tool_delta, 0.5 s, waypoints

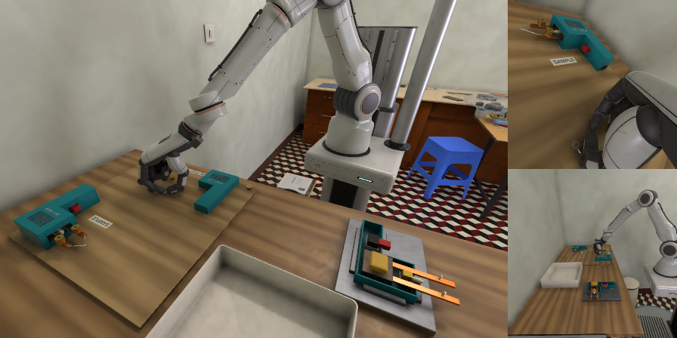R -261 426 573, -5 100 -5, -100 -5 -4, 0, tips 24 51 155, 26 79 157, 9 62 95, -14 59 85, -30 57 77. Base. Camera 433, 0 51 86, 100 0 0

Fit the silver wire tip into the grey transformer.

R500500500500500500526t499482500i497521499m499500509r500498506l500499504 B500500500
